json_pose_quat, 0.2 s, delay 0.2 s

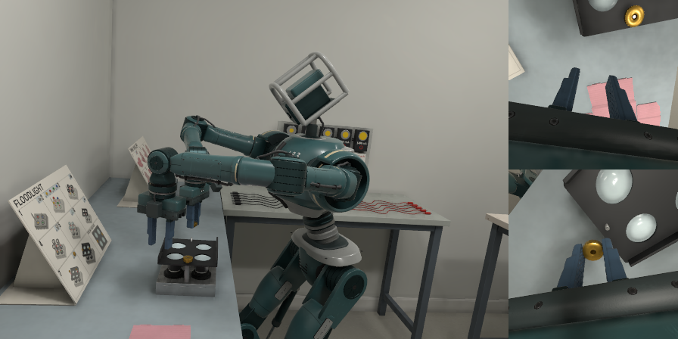R 409 -13 143, -1 0 -100, 70 72 0, 25. L 550 187 171, -1 -2 -100, -74 67 -1, 36. Base. Camera 752 1159 574, -41 -89 -20, -91 40 9
{"right": {"position": [0.409, -0.013, 0.143], "rotation": [0.005, -0.376, -0.927, 0.000], "gripper": 0.025}, "left": {"position": [0.550, 0.187, 0.171], "rotation": [0.006, 0.403, -0.915, 0.006], "gripper": 0.036}, "base": [0.000, 0.000, 0.000]}

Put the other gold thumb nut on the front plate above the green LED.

{"right": {"position": [0.419, 0.011, 0.159], "rotation": [0.004, -0.309, -0.951, -0.005], "gripper": 0.015}, "left": {"rotation": [0.006, 0.402, -0.915, 0.007]}}
